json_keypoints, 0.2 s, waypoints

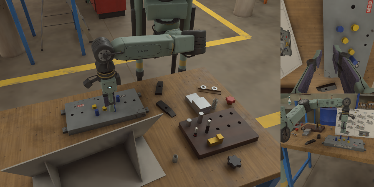R 675 -286 102, 1 0 -100, -97 -25 0, 28. Base. Camera 1359 -198 731, -76 3 -65, 6 100 -2
{"arm": {"points": [674.4, -286.2, 222.4, 698.1, -280.3, 102.5, 651.8, -292.1, 102.3]}, "base": [0.0, 0.0, 0.000]}

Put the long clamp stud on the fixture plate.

{"arm": {"points": [707.1, -185.0, 229.1, 730.3, -179.2, 109.1, 683.8, -190.7, 109.2]}, "base": [0.1, -0.3, 0.000]}
